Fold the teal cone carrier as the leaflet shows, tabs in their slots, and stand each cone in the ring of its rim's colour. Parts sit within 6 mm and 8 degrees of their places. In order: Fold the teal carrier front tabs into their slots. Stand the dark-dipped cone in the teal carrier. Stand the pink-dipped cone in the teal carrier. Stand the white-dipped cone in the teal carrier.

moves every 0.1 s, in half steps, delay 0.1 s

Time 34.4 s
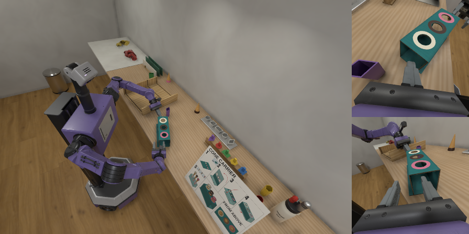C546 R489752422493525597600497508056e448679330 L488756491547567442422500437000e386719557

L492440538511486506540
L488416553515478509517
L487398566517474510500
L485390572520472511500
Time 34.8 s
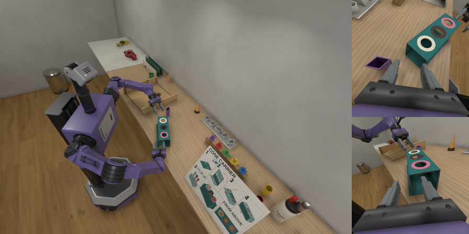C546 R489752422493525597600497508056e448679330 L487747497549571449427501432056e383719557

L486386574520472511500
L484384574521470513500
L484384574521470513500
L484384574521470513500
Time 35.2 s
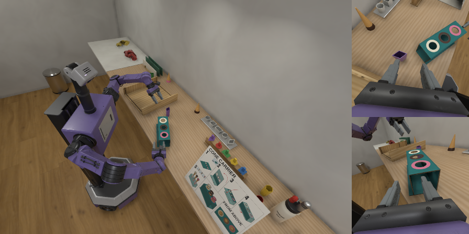C546 R489752422493525597600497508056e448679330 L484725512551581470441506419056e385716558

L485386572522472510500
L489392570520472511500
L508418560517472508500
L534454544511474504500
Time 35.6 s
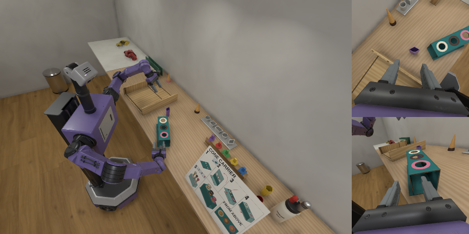C546 R489752422493525597600497508056e448679330 L481705524549586489456514411056e392708560

L569502525503476497500
L596538511496476491500
L613562504493476488500
L617570499492476486500
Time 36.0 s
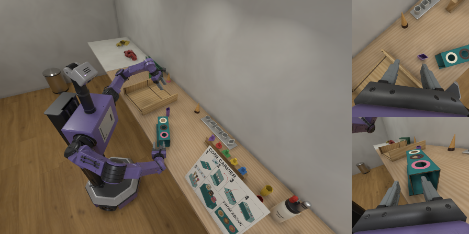C546 R489752422493525597600497508056e448679330 L494706529551586497470515406056e399702560

L619572499492478486500
L618572497490478487500
L618572497489478485500
L618572497491476484500
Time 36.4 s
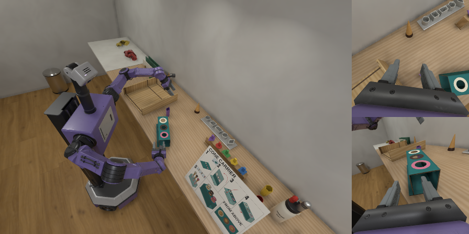C546 R489752422493525597600497508056e447679330 L515718529557582500485511402056e408698559

L619572499491476484500
L619570499491478484500e580490472
L617570499491478484500e583498466
L615570498492478486500e589508459
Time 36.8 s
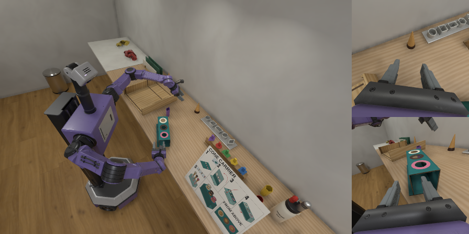C546 R489752422493525597600497508056e447679330 L536731529564577505500506400056e421694555

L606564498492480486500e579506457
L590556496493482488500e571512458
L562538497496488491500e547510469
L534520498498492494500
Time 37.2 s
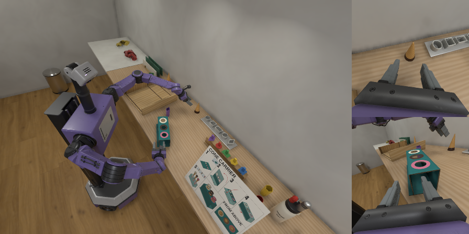C546 R489752422493525597600497508056e448679330 L553741528568573509511501401056e435695548

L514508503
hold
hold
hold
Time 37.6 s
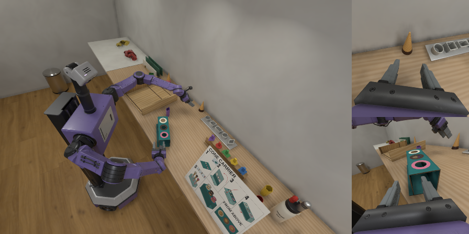C546 R489752422493525597600497508056e448679330 L557744528569572510515500401056e439696545

L512506502500500500497
L523514508500500500496
L545528513
L558538519500502500497
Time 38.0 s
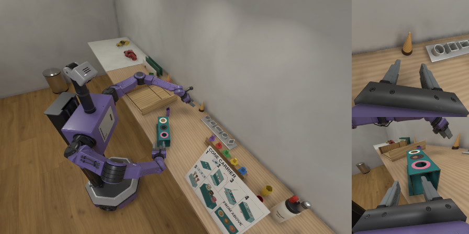C546 R489752422493525597600497508056e448679330 L560745529569572510515500401052e440697544

L564544518
L558544514499500498497
L548542510
L538536508501500497497
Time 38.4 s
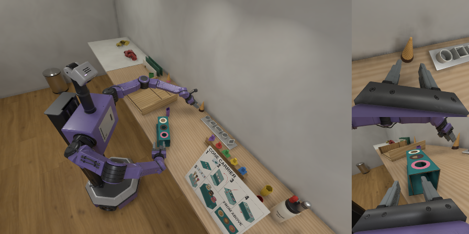C546 R490752422493525597600497508056e448679330 L571753532569572510514500401046e449700536

L527526506
L517518504502500499497
hold
L502502499500500500497
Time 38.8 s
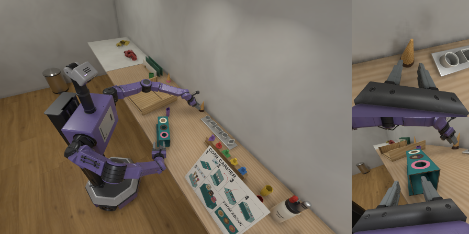C546 R489752422493525597600497508056e448679330 L575758533569572510514500401040e454704529

hold
L500500500500500500497
hold
L500500500500500500497
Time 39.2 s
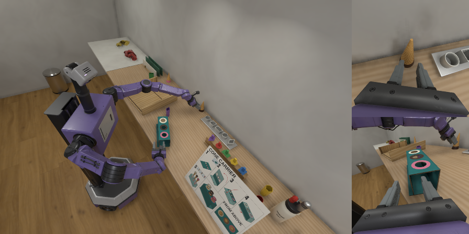C546 R489752422493525597600497508056e448679330 L576758533569571510514500401034e455704529

hold
L500498500500500500497
L500496500
L500492500500500500497
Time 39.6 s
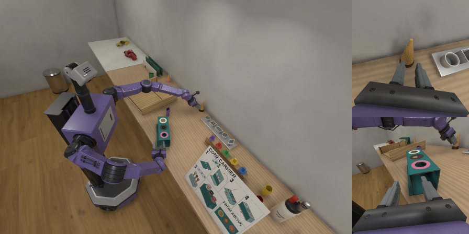C546 R489752422493525597600497508056e448679330 L576758533569572510514500401028e455704529

L500476500
L500460500500500500497
L500446500
L500442500500500500497
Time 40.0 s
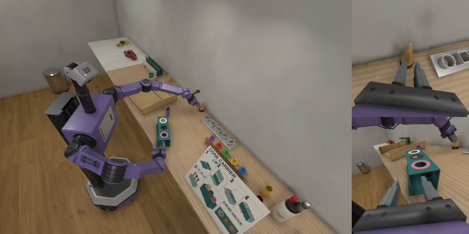C546 R489752422493525597600497508056e448679330 L576753533569572510514500401022e455703529

L500454500
L500470500500500500497
hold
L500494500500500500497
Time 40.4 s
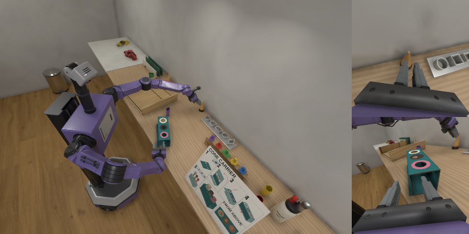C546 R489752422493525597600497508056e448679330 L576746533569572510514500401016e454699530

hold
L499498498500500500497
hold
L500500500500500500497
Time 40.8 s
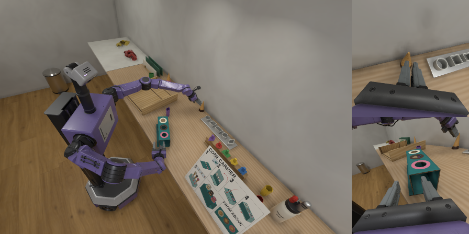C546 R489752422493525597600497508056e448679330 L576745533569572510514500401010e454699530

hold
L500500500500500500540
L497502499499496498540
L497504499500492496540
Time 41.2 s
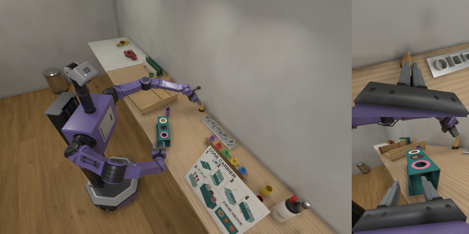C546 R489752422493525597600497508056e448679330 L576746533569572510514500401025e454699530

L496508500501486493516
L493512499503480492500
L491516499504474489500
L490516498503472488500
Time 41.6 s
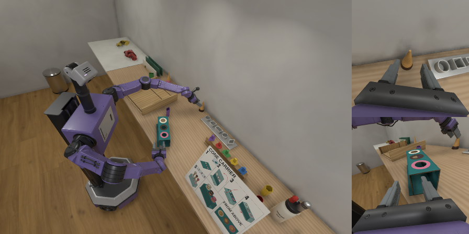C546 R489752422493525597600497508056e448679330 L575747533571569517524500403056e453699531

L490514498504476489500
L493510499502480490500
L496506500
L499504498501494497500
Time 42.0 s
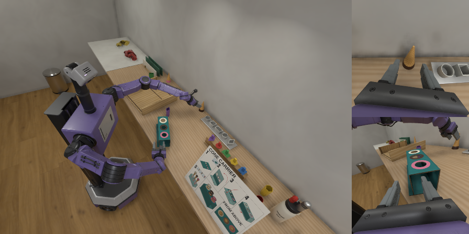C546 R489752422493525597600497508056e448679330 L573750533572563529537500407056e453699532

hold
L500500500500498500500
hold
hold
R500500500 L506504504500500500497
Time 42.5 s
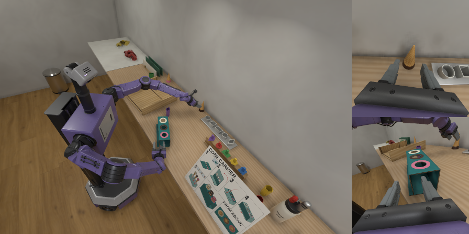C546 R489752422493525597600497508056e448679330 L573750533572563530539500408056e453699531

L512512508500500500496
L524522511
L533530516500500500497
L538532516
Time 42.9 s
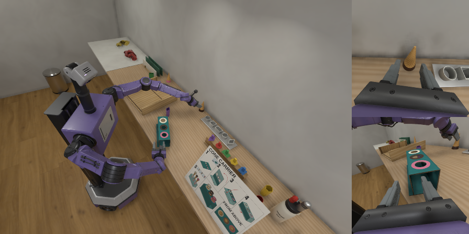C546 R489752422493525597600497508056e448679330 L575752534571563531539500408052e455700529

L535532515500502500497
L524522511
L514512507500500500497
L505504502
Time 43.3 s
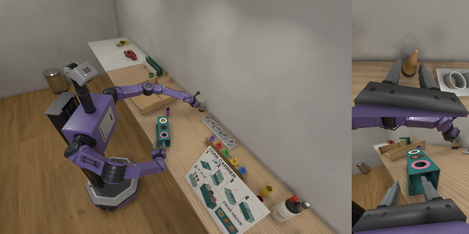C546 R490752422493525597600497508056e448679330 L581757536571563530539500408046e460706520

L503502501502500499497
hold
L500500500500500500497
hold
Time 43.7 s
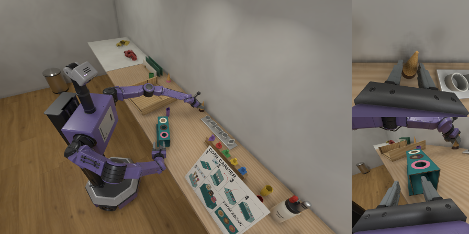C546 R489752422493525597600497508056e448679330 L582758537572563530539500408040e461707518

L500498500500500500497
hold
L500500500500500500497
hold
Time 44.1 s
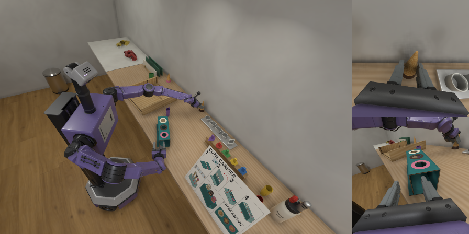C546 R489752422493525597600497508056e448679330 L582758537572563530539500408034e461707518

L499500498499500498497
L500496500
L500490500500500500500
L500474500
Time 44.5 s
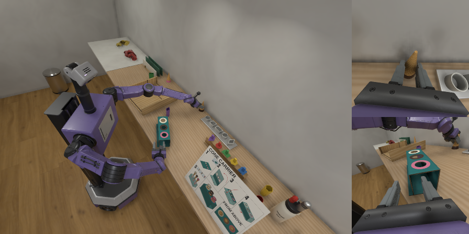C546 R489752422493525597600497508056e448679330 L582758537572563530539500408030e460707519

L500458500
L498444501
L498442501
L500456500
